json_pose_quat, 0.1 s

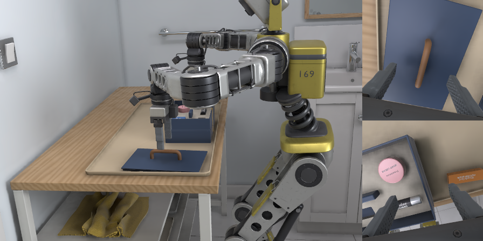R 336 -148 120, 1 1 -100, 3 -100 -1, 82. L 353 255 78, 0 0 -100, 2 -100 0, 83. Base. Camera -18 1411 534, 25 -92 -31, -97 -25 -5
{"right": {"position": [0.336, -0.148, 0.120], "rotation": [0.005, -1.000, -0.015, -0.005], "gripper": 0.082}, "left": {"position": [0.353, 0.255, 0.078], "rotation": [0.001, -1.000, -0.012, 0.000], "gripper": 0.083}, "base": [0.000, 0.000, 0.000]}

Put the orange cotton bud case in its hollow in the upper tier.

{"right": {"position": [0.325, -0.212, 0.112], "rotation": [-0.001, -1.000, -0.003, -0.002]}}
